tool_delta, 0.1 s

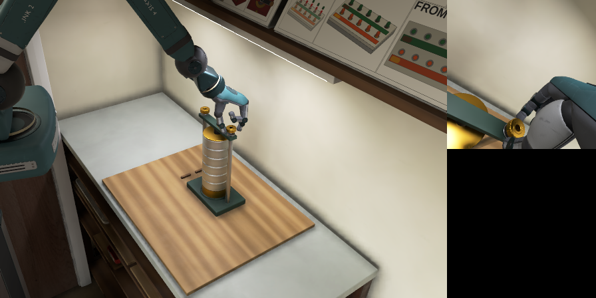R 43 633 1007, 1 100 -4, 94 0 35, 16, tips 15 25 124, 15 69 126, 7 43 72. Base. Camera 928, 2 57 82, 100 -3 0

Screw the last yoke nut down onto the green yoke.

R515486499500504503501t500500500i500500500m499500502 B500500500
